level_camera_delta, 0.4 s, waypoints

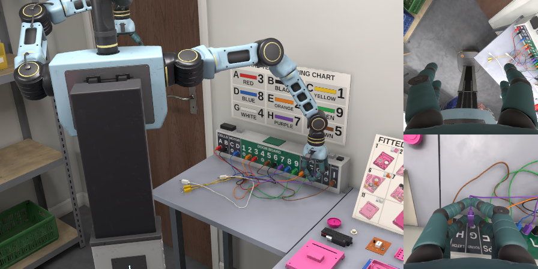R 368 844 1481, -1 100 -1, -86 -1 51, 0, tips 18 -5 130, 19 5 131, -19 11 130, -19 -11 130. L -306 406 1702, 0 100 0, 99 0 11, 112, tips 19 66 131, 19 -66 131, -19 -66 131, -19 66 131. Base. Camera 936, -2 40 91, 100 5 0

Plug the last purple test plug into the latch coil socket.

R519531505500520500500t500527481i500461466m500462471r500539470 L500500500 B500500500
